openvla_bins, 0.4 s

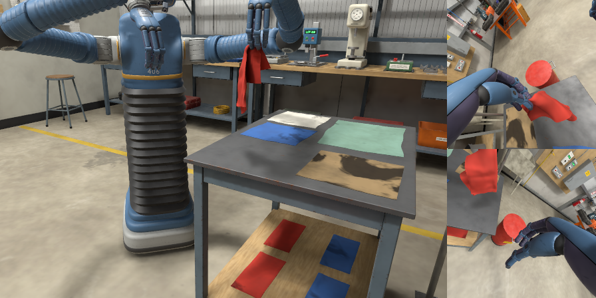R -210 -253 930, -4 92 38, 50 35 -79, 42, tips 15 13 144, 23 70 142, 6 70 142, -11 71 138. L 89 -292 877, 0 92 40, 21 -39 90, 0, tips 15 -33 144, 23 -48 142, 6 -47 143, -11 -42 138. Camera 1141, 2 -94 -34

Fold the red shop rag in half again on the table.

128 128 128 128 128 128 92 128 128 128 128 128 128 128 128 128 128 128 128 128 128 128 128 128 128 0 128 128 128 128 128 128 128 128 128 128 128 128
